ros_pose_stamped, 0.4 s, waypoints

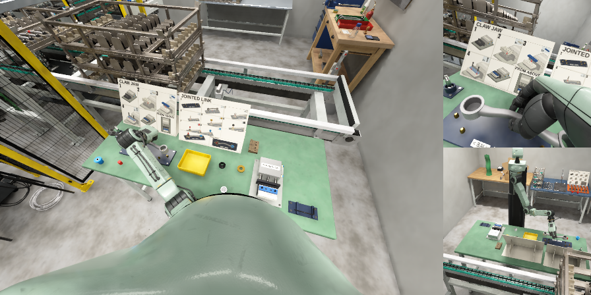R 565 508 979, 7 36 -93, 98 -20 0, 12, tips 19 37 148, 31 67 150, 8 68 150, -13 52 68. Base. Camera 102 11 1674, 57 8 -82, 14 -99 0
pose: {position: {x: 0.5653, y: 0.5083, z: 0.9787}, orientation: {x: -0.760, y: -0.623, z: -0.143, w: 0.118}}
gripper: {position: 0.0116}
thumb: {thumb_x: 0.0189, thumb_y: 0.0368, thumb_z: 0.1485}
index: {index_x: 0.0310, index_y: 0.0669, index_z: 0.1498}
middle: {middle_x: 0.0076, middle_y: 0.0683, middle_z: 0.1496}
ring: {ring_x: -0.0135, ring_y: 0.0517, ring_z: 0.0676}
base: {forward: 0.0000, left: 0.0000, turn_left: 0.000}

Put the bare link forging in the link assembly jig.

pose: {position: {x: 0.5684, y: 0.5451, z: 0.9440}, orientation: {x: -0.739, y: -0.646, z: -0.143, w: 0.125}}
gripper: {position: 0.0000}
thumb: {thumb_x: 0.0221, thumb_y: 0.0535, thumb_z: 0.1435}
index: {index_x: 0.0291, index_y: 0.0579, index_z: 0.1464}
middle: {middle_x: 0.0072, middle_y: 0.0616, middle_z: 0.1467}
ring: {ring_x: -0.0135, ring_y: 0.0518, ring_z: 0.0676}
